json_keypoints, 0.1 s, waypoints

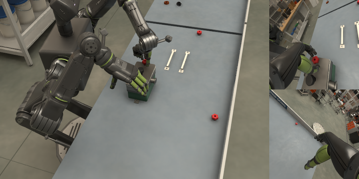R 378 -356 355, 0 0 -100, 100 0 0, 96, tips 15 -12 123, 21 106 124, 4 106 125, -13 107 122, -28 104 102. L 376 40 143, 0 2 -100, 45 -89 -1, 40, tips 15 -19 124, 24 -74 126, 6 -75 125, -10 -40 66, -22 -39 60. Base. Camera 565 -1064 1092, -16 68 -72, 98 16 -7
{"right": {"points": [378.7, -356.2, 475.2, 320.4, -356.1, 355.3, 436.4, -356.1, 355.1], "thumb": [14.9, -12.0, 123.1], "index": [21.1, 105.6, 124.2], "middle": [3.9, 106.3, 125.3], "ring": [-12.5, 106.7, 121.6], "little": [-28.1, 104.3, 102.2]}, "left": {"points": [375.7, 37.7, 262.6, 389.7, 13.0, 142.2, 362.8, 66.5, 143.0], "thumb": [15.0, -19.5, 124.0], "index": [23.9, -74.3, 125.5], "middle": [6.3, -74.7, 125.4], "ring": [-9.8, -39.8, 65.8], "little": [-21.5, -38.8, 59.5]}, "base": [0.0, 0.0, 0.000]}

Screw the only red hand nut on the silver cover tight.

{"right": {"points": [378.3, -356.4, 475.3, 320.1, -356.4, 355.4, 436.1, -356.4, 355.2]}, "left": {"points": [375.5, 38.2, 262.4, 389.1, 14.3, 142.0, 363.0, 66.3, 142.8], "thumb": [14.9, -21.6, 124.0], "index": [23.9, -71.2, 125.5], "middle": [6.3, -72.1, 125.4], "ring": [-9.9, -40.6, 64.9], "little": [-21.3, -38.8, 59.6]}, "base": [-0.4, -0.2, 0.000]}
